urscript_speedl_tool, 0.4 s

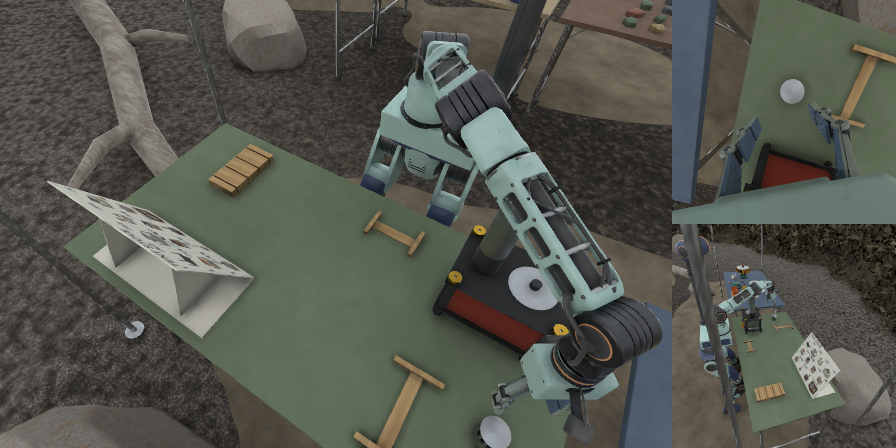R 332 702 136, 2 100 -9, -100 2 1, 84. Base. Camera 866, 0 80 60, 100 0 0

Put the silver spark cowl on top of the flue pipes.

speedl(in_tool([0.048, 0.055, 0.088, -0.02, 0.02, -0.12]), a=5)
rq_move(99)
set_base([0.000, 0.000, 0.000])
